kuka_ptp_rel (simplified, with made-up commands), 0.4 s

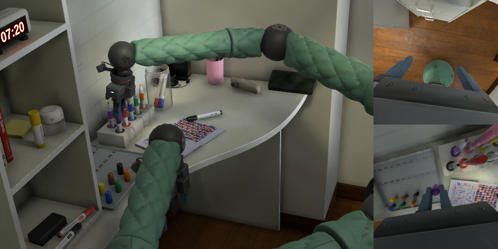R joints 99 30 -93 73 89 -84 40, 992 -157 909, 20 2 -98, 7 -100 0, 18. L joints 88 53 -80 126 94 -98 74, 614 188 865, 0 0 -100, 0 -100 0, 110. Torso joints 465. Base. Camera 9 1191 1768, 42 -77 -49, -89 -45 -7

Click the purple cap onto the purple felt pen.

R: PTP_REL {A1 0.38, A2 -3.60, A3 0.89, A4 -15.30, A5 1.00, A6 -1.10, A7 -11.77}
R: GRIP(0.2)
